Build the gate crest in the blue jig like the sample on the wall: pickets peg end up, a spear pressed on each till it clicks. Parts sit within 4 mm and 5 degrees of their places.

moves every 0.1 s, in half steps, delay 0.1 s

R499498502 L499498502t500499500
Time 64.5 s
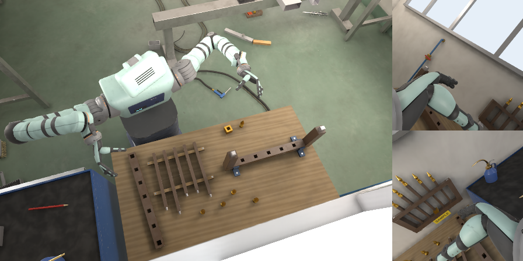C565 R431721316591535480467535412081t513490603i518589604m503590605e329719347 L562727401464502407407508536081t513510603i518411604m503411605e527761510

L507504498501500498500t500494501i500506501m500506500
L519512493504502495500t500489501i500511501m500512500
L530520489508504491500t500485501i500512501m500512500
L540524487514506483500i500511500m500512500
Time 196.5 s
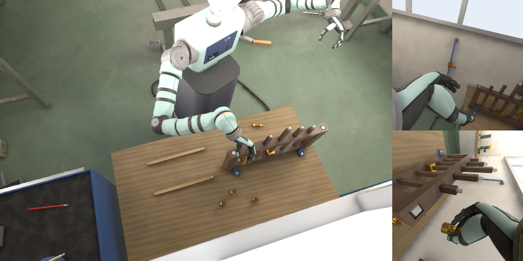C565 R554735326498570428600506503015t511525605i519553605m503553603e466735363 L656711459446550432422500562057t513495604i518426606m504426605e632736553

R538454569508494499500e550474488
R533468566508494499500
R522490548
R511506528503498500500
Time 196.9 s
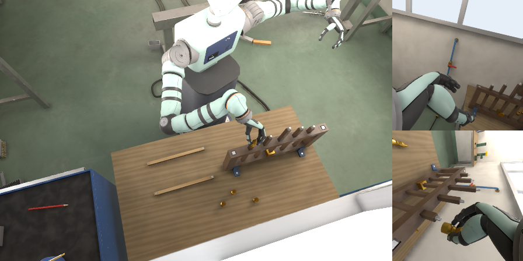C565 R562727341501574432600505507015t511525605i519553605m503553603e476729360 L656711459446550432422500562057t513495604i518426606m504426605e632736553

R502508513
R497502503501498498500
hold
hold
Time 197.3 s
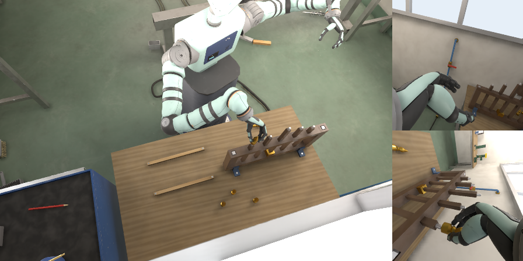C565 R563728343502574433600505508015t511525605i519553605m503553603e477729360 L656711459446550432422500562057t513495604i518426606m504426605e632736553

hold
hold
R496498502
R494498500
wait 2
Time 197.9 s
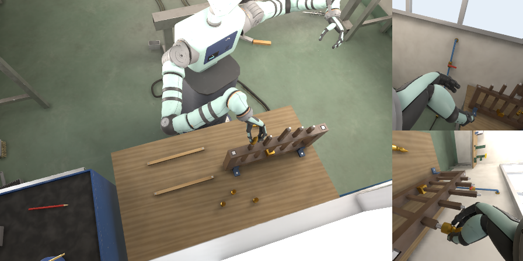C565 R563728343502574433600505509015t511525605i519553605m503553603e477729361 L656711459446550432422500562057t513495604i518426606m504426605e632736553

hold
R497498500500500497500
R496500499498500493500
R496500499499500492500
R496502499499500492500
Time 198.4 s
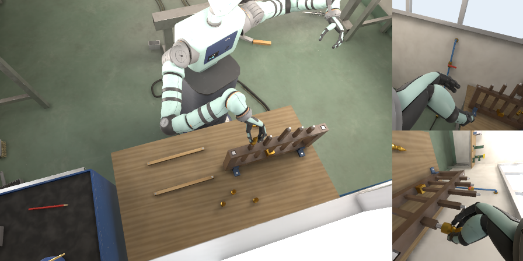C565 R563729343505574433600502509015t511525605i519553605m503553603e476730361 L656711459446550432422500562057t513495604i518426606m504426605e632736553

R496506499500500494500
R496512502
R496514502
R497514500
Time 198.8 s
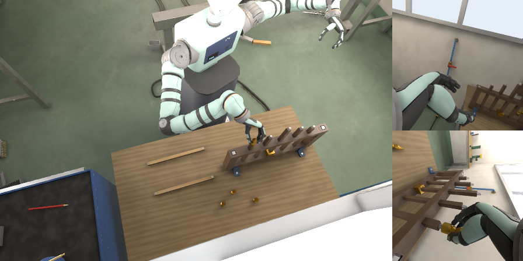C565 R563731343507574433600498509015t511525605i519553605m503553603e474733362 L656711459446550432422500562057t513495604i518426606m504426605e632736553

R497508500
hold
hold
R499496502t500510497i500496499m500495498
R497496503t500503499i500499499m500498499
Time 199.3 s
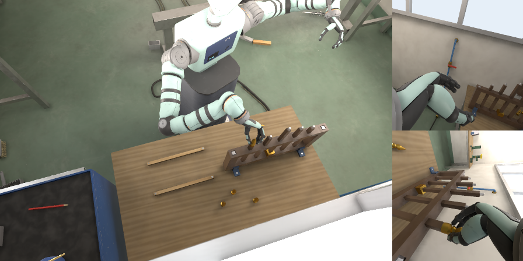C565 R563733343507574433600498509015t510525605i519553605m503553603e474735362 L656711459446550432422500562057t513495604i518426606m504426605e632736553

R497494503t500499500i500501500m500501500
R496492505t500499500i500502500
R495482512t500499500i500502500m500502500
R493472520t500498500i500503500m500502500
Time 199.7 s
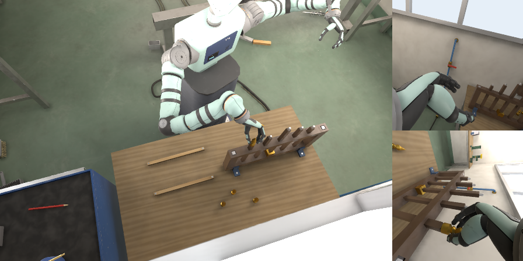C565 R563732343507574433600498509019t510523605i519554604m503554603e474734362 L656711459446550432422500562057t513495604i518426606m504426605e632736553

R483458535498502499500t500494500i500506501m500507501
R469450542497502497500t501492499i499508500m500509501
R440472517494502498500t502494499i499505500m500507501e452490504
R415502482490502497500t502497499i499503500m500503501e415520519
